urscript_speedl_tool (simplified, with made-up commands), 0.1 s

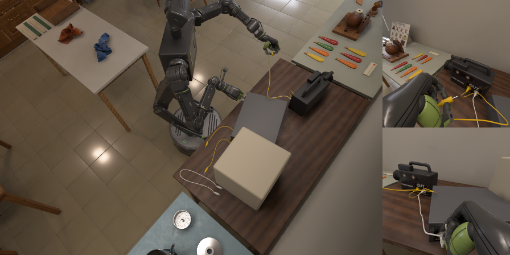R 147 1390 1001, 51 82 26, 68 -19 -71, 0, tips 21 44 80, 17 51 125, 6 44 74, -10 40 66, -22 39 60. L 358 1242 1178, 8 79 -61, -99 0 -13, 0, tips 18 -35 106, 19 -56 108, 7 -45 63, -10 -43 56, -22 -42 51. Base. Camera 1501, -12 87 48, 99 14 0

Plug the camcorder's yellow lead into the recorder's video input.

right: speedl(in_tool([-0.018, -0.020, 0.018, 0.00, 0.00, 0.00]), a=5)
right: rq_move(255)
right: set_thumb([0.000, 0.000, 0.000])
right: set_index([0.008, -0.022, -0.006])
right: set_middle([0.000, 0.000, 0.000])
right: set_ring([0.000, 0.000, 0.000])
right: set_little([0.000, 0.000, 0.000])
left: speedl(in_tool([0.000, 0.000, 0.000, 0.00, 0.00, 0.00]), a=5)
left: rq_move(255)
left: set_thumb([0.000, 0.000, 0.000])
left: set_index([0.000, 0.000, 0.000])
left: set_middle([0.000, 0.000, 0.000])
left: set_ring([0.000, 0.000, 0.000])
left: set_little([0.000, 0.000, 0.000])
set_base([0.000, 0.000, 0.00])
